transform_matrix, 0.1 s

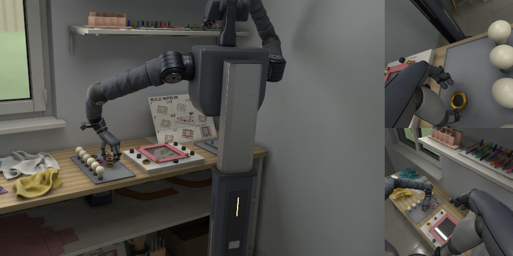R 287 -29 1459, -33 38 -87, 76 65 0, 96, tips 15 -12 123, 21 106 124, 4 106 125, -13 107 122, -28 104 102. L 378 441 807, 0 0 -100, 69 72 0, 46, tips 15 -16 124, 24 -78 126, 6 -77 126, -10 -40 66, -21 -39 60. Base. Camera -1414 618 1503, 91 -30 -28, -30 -95 5
right matrix: -0.566 0.758 -0.325 0.287 0.657 0.653 0.377 -0.029 0.498 0.000 -0.867 1.459; gripper: 0.096; thumb: 0.015 -0.012 0.123; index: 0.021 0.106 0.124; middle: 0.004 0.106 0.125; ring: -0.013 0.107 0.122; little: -0.028 0.104 0.102
left matrix: -0.723 0.691 0.000 0.378 0.691 0.723 -0.001 0.441 -0.001 0.000 -1.000 0.807; gripper: 0.046; thumb: 0.015 -0.016 0.124; index: 0.024 -0.078 0.126; middle: 0.006 -0.077 0.126; ring: -0.010 -0.040 0.066; little: -0.021 -0.039 0.060
base: 0.000 0.000 0.000

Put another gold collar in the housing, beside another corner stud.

right matrix: -0.566 0.758 -0.325 0.288 0.657 0.653 0.377 -0.028 0.498 -0.001 -0.867 1.459
left matrix: -0.723 0.691 0.000 0.378 0.691 0.723 -0.001 0.441 -0.001 0.000 -1.000 0.806; index: 0.024 -0.077 0.126; middle: 0.006 -0.077 0.125
